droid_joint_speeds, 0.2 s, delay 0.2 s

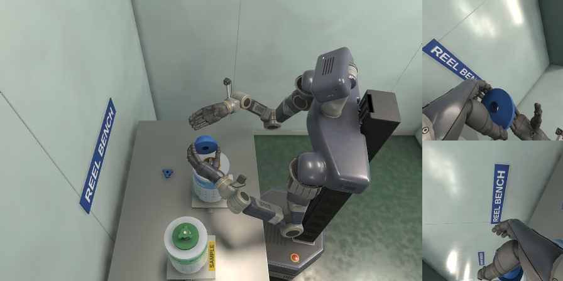R joints 31 30 -47 118 58 -39 108, 479 18 442, 8 87 48, 91 13 -40, 88, tips 15 -4 124, 21 98 126, 4 99 125, -12 99 121, -28 99 105. L joints 80 7 -64 125 83 -49 24, 448 122 386, 30 -95 7, -89 -31 -33, 88, tips 15 6 125, 21 -97 125, 4 -99 125, -12 -92 121, -27 -92 108. Torso joints 501. Base. Camera 288 774 1311, 12 -59 -79, -98 -21 0

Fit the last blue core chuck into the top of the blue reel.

[0.49, 0.11, 0.02, 0.02, 0.50, -0.44, -0.57, 0.08, 0.000, 0.000, 0.000, 0.000, 0.000, 0.000, 0.000, 0.000, 0.000, 0.000, 0.000, 0.000, 0.000, 0.000, 0.000, -0.07, 0.36, -0.13, 0.10, -0.43, -0.13, 0.12, 0.23, 0.008, -0.001, 0.001, 0.000, 0.000, 0.000, 0.000, 0.000, 0.000, 0.000, 0.000, 0.000, 0.000, 0.000, 0.000, 0.000, 0.000, 0.000, 0.00]
